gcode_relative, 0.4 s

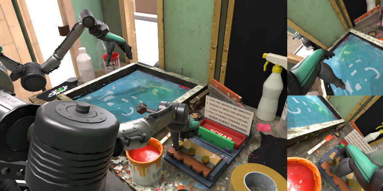R 513 -302 77, -1 1 -100, 89 45 0, 17, tips 16 24 124, 15 69 125, 7 43 71, -10 41 63, -21 39 57. L 556 125 234, 0 0 -100, -100 0 0, 96, tips 15 12 123, 21 -106 124, 4 -106 125, -13 -107 122, -28 -104 102. Base. Camera 118 -705 597, 48 72 -51, 81 -58 -7

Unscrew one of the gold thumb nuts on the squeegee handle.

T1 G91 G1 X0.1 Y-1.0 Z-0.8 A-0.3 B0.3 C-29.2 S17.5
T1 M100 (thumb) -0.9 -0.5 0.0
T1 M100 (middle) 0.0 0.9 2.5
T1 M100 (ring) 0.1 0.1 1.9
T1 M100 (little) -0.5 -0.3 2.1
